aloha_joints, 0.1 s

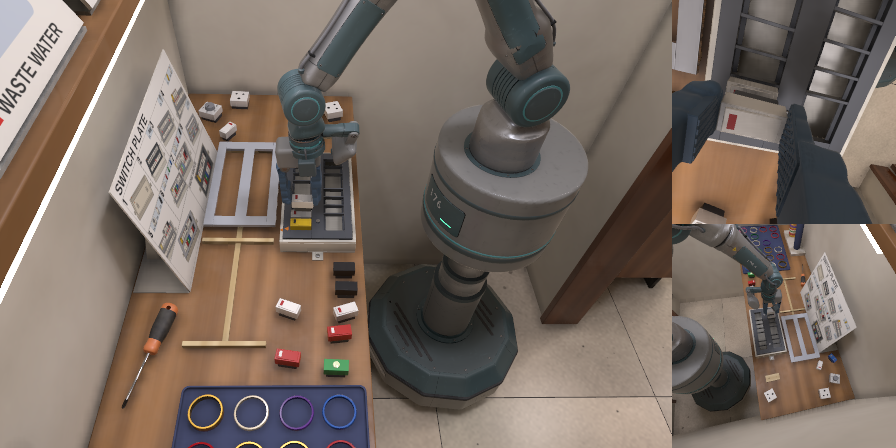R joints 8 28 118 3 39 -76, 479 -55 958, -7 5 -100, -91 42 8, 43. Torso joints 226. Base. Camera 766 616 1731, -30 -57 -76, -91 42 4
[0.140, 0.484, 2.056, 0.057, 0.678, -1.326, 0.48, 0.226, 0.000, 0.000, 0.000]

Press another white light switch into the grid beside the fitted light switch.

[0.189, 0.518, 2.068, 0.039, 0.634, -1.377, 0.38, 0.226, 0.000, 0.000, 0.000]
